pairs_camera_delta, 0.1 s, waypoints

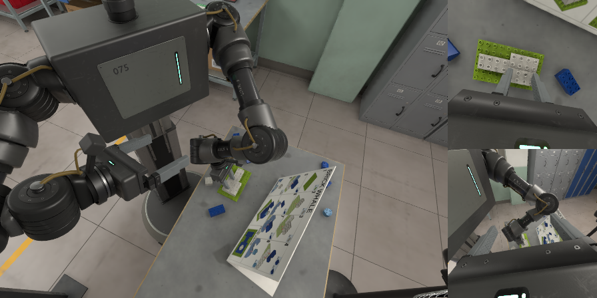R -126 3 466, 63 -39 67, 78 37 -51, 110. L 24 140 956, 31 67 67, -47 72 -51, 39. Base. Camera 1715, 3 -57 -82

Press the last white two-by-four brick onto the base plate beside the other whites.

R: position x=+0 y=+0 z=+0 | L: position x=+0 y=-1 z=+0 rotation rx=+0.2 ry=-0.1 rz=+0.1 grip=-1 | base forward=+0 left=+0 turn_left=+0.0
